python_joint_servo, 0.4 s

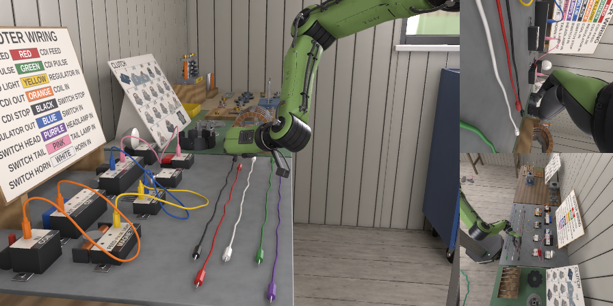R joints -53 70 108 -100 79, 113 -620 49, -67 -55 -50, 57 -81 13, 3, tips 16 33 123, 16 59 124, 7 43 74, -10 40 66. Torso joints 728. Base. Camera 942 34 358, -74 -61 -28, -64 77 0
arm.servo_j([-0.927, 1.213, 1.890, -1.751, 1.371])
arm.gripper.move(0.003)
arm.move_thumb(0.016, 0.033, 0.123)
arm.move_index(0.016, 0.059, 0.124)
arm.move_middle(0.007, 0.043, 0.074)
arm.move_ring(-0.010, 0.040, 0.066)
torso.move(0.728)
base.move(0.000, 0.000, 0.000)

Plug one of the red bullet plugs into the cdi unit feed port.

arm.servo_j([-0.900, 1.156, 1.813, -1.638, 1.349])
arm.gripper.move(0.008)
arm.move_thumb(0.015, 0.030, 0.124)
arm.move_index(0.015, 0.064, 0.125)
arm.move_middle(0.006, 0.043, 0.075)
arm.move_ring(-0.010, 0.040, 0.067)
